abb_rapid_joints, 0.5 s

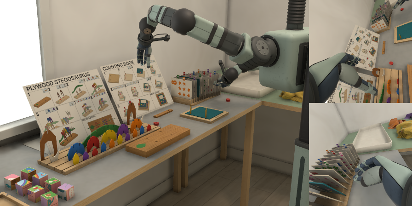R joints 62 32 99 83 28 76 26, 660 -199 121, 87 19 -46, 9 -97 -23, 8, tips 12 29 104, 20 49 105, 5 49 105, -8 34 55. L joints 148 61 36 92 50 -22 -79, 530 372 325, 0 0 -100, -91 41 1, 81, tips 13 10 103, 18 -89 104, 3 -89 105, -11 -90 102. Torso joints 748. Base. Camera -914 1408 694, 76 -57 -30, -60 -80 0
T_ROB_R: MoveAbsJ [62.3,32.0,98.6,83.5,27.9,76.3,26.2], vmax, fine, tool0;
T_ROB_R: g_MoveTo 7.6;
T_ROB_R: Set_thumb [12.5,29.1,104.1];
T_ROB_R: Set_index [20.1,49.5,105.2];
T_ROB_R: Set_middle [5.0,49.1,105.2];
T_ROB_R: Set_ring [-8.3,33.8,55.1];
T_ROB_L: MoveAbsJ [148.0,60.8,36.4,92.3,49.6,-22.1,-78.7], vmax, fine, tool0;
T_ROB_L: g_MoveTo 80.6;
T_ROB_L: Set_thumb [12.6,10.3,103.3];
T_ROB_L: Set_index [17.7,-89.0,104.3];
T_ROB_L: Set_middle [3.4,-89.5,105.3];
T_ROB_L: Set_ring [-10.6,-90.1,102.1];
Set_torso [747.9];
Set_base [0.0,0.0,0.0];

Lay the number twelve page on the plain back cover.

T_ROB_R: MoveAbsJ [76.4,33.5,77.3,71.3,18.2,58.4,15.3], vmax, fine, tool0;
T_ROB_R: g_MoveTo 7.3;
T_ROB_R: Set_thumb [12.3,29.1,104.0];
T_ROB_R: Set_index [20.3,49.7,105.9];
T_ROB_R: Set_middle [5.0,48.5,105.2];
T_ROB_R: Set_ring [-8.3,33.3,54.4];
T_ROB_L: MoveAbsJ [148.1,60.8,36.4,92.4,49.7,-22.1,-78.7], vmax, fine, tool0;
Set_base [0.1,-0.1,0.0];
